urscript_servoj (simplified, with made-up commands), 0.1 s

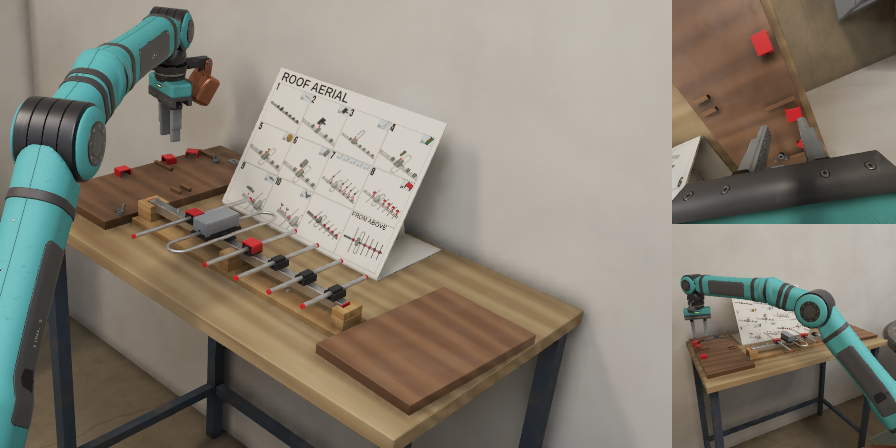R joints -72 37 52 0 91 46, 345 898 94, 0 0 -100, -44 90 0, 38. Camera 337 -895 731, 19 89 -42, 98 -18 8
servoj([-1.2644, 0.6389, 0.9156, -0.0021, 1.5850, 0.8043])
rq_move(167)

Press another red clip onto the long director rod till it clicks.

servoj([-1.2701, 0.6670, 0.9238, 0.0012, 1.5436, 0.8108])
